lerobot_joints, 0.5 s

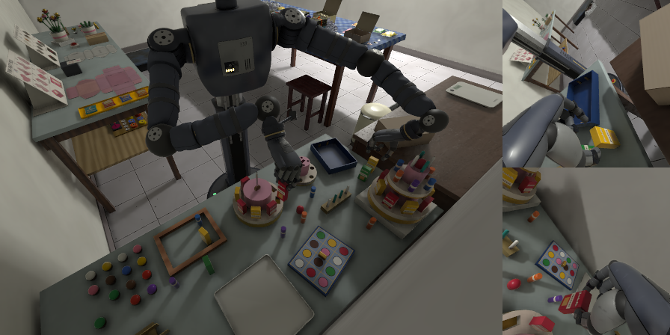R joints 63 19 -74 106 23 -93 49, 548 -14 200, 17 -26 -95, 93 35 7, 15, tips 15 26 124, 16 68 125, 6 44 63, -10 42 56, -22 41 51. L joints 60 51 -67 55 100 -108 -157, 478 427 92, 7 -16 -99, 91 41 0, 28, tips 15 -17 124, 15 -77 125, 7 -44 74, -10 -40 66, -21 -39 59. Torso joints 760. Base. Camera 936 -235 740, -66 21 -73, 35 94 -5
{"right_j1.pos": 63.0, "right_j2.pos": 18.6, "right_j3.pos": -73.7, "right_j4.pos": 106.1, "right_j5.pos": 23.4, "right_j6.pos": -92.9, "right_j7.pos": 48.9, "right_grip.pos": 15, "right_thumb_x.pos": 15.2, "right_thumb_y.pos": 26.5, "right_thumb_z.pos": 124.0, "right_index_x.pos": 15.6, "right_index_y.pos": 67.9, "right_index_z.pos": 125.1, "right_middle_x.pos": 6.4, "right_middle_y.pos": 44.5, "right_middle_z.pos": 62.8, "right_ring_x.pos": -10.4, "right_ring_y.pos": 42.1, "right_ring_z.pos": 56.3, "right_little_x.pos": -22.0, "right_little_y.pos": 41.5, "right_little_z.pos": 50.8, "left_j1.pos": 59.6, "left_j2.pos": 51.5, "left_j3.pos": -67.2, "left_j4.pos": 54.6, "left_j5.pos": 99.5, "left_j6.pos": -108.4, "left_j7.pos": -156.7, "left_grip.pos": 29, "left_thumb_x.pos": 14.9, "left_thumb_y.pos": -17.1, "left_thumb_z.pos": 124.1, "left_index_x.pos": 14.9, "left_index_y.pos": -77.0, "left_index_z.pos": 125.1, "left_middle_x.pos": 6.5, "left_middle_y.pos": -43.5, "left_middle_z.pos": 74.2, "left_ring_x.pos": -9.7, "left_ring_y.pos": -40.0, "left_ring_z.pos": 65.9, "left_little_x.pos": -21.0, "left_little_y.pos": -39.0, "left_little_z.pos": 59.3, "t1.pos": 759.7, "forward.pos": 0.0, "left.pos": 0.0, "turn_left.pos": 0.0}

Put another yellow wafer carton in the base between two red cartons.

{"right_j1.pos": 55.2, "right_j2.pos": 15.2, "right_j3.pos": -83.7, "right_j4.pos": 117.4, "right_j5.pos": 12.1, "right_j6.pos": -104.7, "right_j7.pos": 60.8, "right_grip.pos": 0, "right_thumb_x.pos": 16.1, "right_thumb_y.pos": 39.1, "right_thumb_z.pos": 121.1, "right_index_x.pos": 17.2, "right_index_y.pos": 55.1, "right_index_z.pos": 122.0, "right_middle_x.pos": 6.4, "right_middle_y.pos": 44.5, "right_middle_z.pos": 62.7, "right_ring_x.pos": -10.6, "right_ring_y.pos": 42.3, "right_ring_z.pos": 56.2, "right_little_x.pos": -21.7, "right_little_y.pos": 41.5, "right_little_z.pos": 50.7, "left_j1.pos": 59.6, "left_j2.pos": 51.6, "left_j3.pos": -67.2, "left_j4.pos": 55.1, "left_j5.pos": 99.5, "left_j6.pos": -108.3, "left_j7.pos": -156.3, "left_grip.pos": 30, "left_thumb_x.pos": 15.0, "left_thumb_y.pos": -16.9, "left_thumb_z.pos": 124.1, "left_index_x.pos": 14.9, "left_index_y.pos": -77.1, "left_index_z.pos": 125.1, "left_middle_x.pos": 6.5, "left_middle_y.pos": -43.7, "left_middle_z.pos": 73.7, "left_ring_x.pos": -9.8, "left_ring_y.pos": -40.0, "left_ring_z.pos": 65.8, "left_little_x.pos": -21.6, "left_little_y.pos": -38.8, "left_little_z.pos": 59.5, "t1.pos": 758.9, "forward.pos": 0.0, "left.pos": 0.0, "turn_left.pos": 0.0}
